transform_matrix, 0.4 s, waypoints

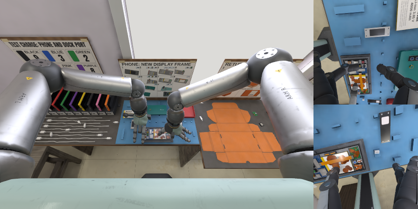R 397 -90 40, -1 -4 -100, -14 -99 4, 126, tips 0 -75 145, 23 102 130, 0 74 147, -23 97 134. L 451 84 55, 0 1 -100, 99 -15 -1, 38, tips 0 34 132, 23 -102 129, 0 -21 131, -23 -102 129. Base. Head 0 54. Camera 129 0 721, 59 0 -81, 0 -100 0
right matrix: 0.990 -0.141 -0.007 0.397 -0.142 -0.989 -0.038 -0.090 -0.002 0.039 -0.999 0.040; gripper: 0.126; thumb: 0.000 -0.075 0.145; index: 0.023 0.102 0.130; middle: 0.000 0.074 0.147; ring: -0.023 0.097 0.134
left matrix: 0.147 0.989 -0.005 0.451 0.989 -0.147 0.008 0.084 0.007 -0.006 -1.000 0.055; gripper: 0.038; thumb: 0.000 0.034 0.132; index: 0.023 -0.102 0.129; middle: 0.000 -0.021 0.131; ring: -0.023 -0.102 0.129
base: 0.000 0.000 0.000
head: 0.000 0.941

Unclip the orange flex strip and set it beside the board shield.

right matrix: 0.990 -0.141 -0.007 0.397 -0.142 -0.989 -0.038 -0.090 -0.002 0.038 -0.999 0.040; index: 0.023 0.103 0.129; ring: -0.023 0.101 0.131
left matrix: 0.195 0.981 -0.007 0.440 0.981 -0.195 0.003 0.059 0.002 -0.007 -1.000 0.053; gripper: 0.022; thumb: 0.000 0.023 0.129; index: 0.023 -0.103 0.129; middle: 0.000 -0.015 0.130; ring: -0.023 -0.103 0.129
head: 0.002 0.941
